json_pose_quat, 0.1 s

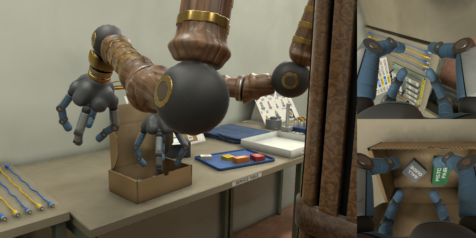R 576 2 90, 0 0 -100, 67 74 0, 95, tips 0 -57 178, 58 0 179, 0 58 179, -57 0 179. L 569 283 241, 50 3 -87, -57 -74 -35, 70, tips 0 45 179, 45 0 179, 0 -44 179, -44 0 178. Base. Camera -329 709 442, 74 -65 -17, -66 -75 0
{"right": {"position": [0.576, 0.002, 0.090], "rotation": [0.001, 0.360, 0.933, 0.002], "gripper": 0.095, "thumb": [0.000, -0.057, 0.178], "index": [0.058, 0.000, 0.179], "middle": [0.000, 0.058, 0.179], "ring": [-0.057, 0.000, 0.179]}, "left": {"position": [0.569, 0.283, 0.241], "rotation": [0.105, -0.903, 0.342, -0.237], "gripper": 0.070, "thumb": [0.000, 0.045, 0.179], "index": [0.045, 0.000, 0.179], "middle": [0.000, -0.044, 0.179], "ring": [-0.044, 0.000, 0.178]}, "base": [0.000, 0.000, 0.000]}

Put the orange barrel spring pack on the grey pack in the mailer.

{"right": {"position": [0.532, -0.011, 0.108], "rotation": [-0.001, 0.360, 0.933, -0.002], "index": [0.057, 0.000, 0.179], "middle": [0.000, 0.057, 0.179], "ring": [-0.056, 0.000, 0.179]}, "left": {"rotation": [0.106, -0.903, 0.342, -0.237], "ring": [-0.045, 0.000, 0.178]}}
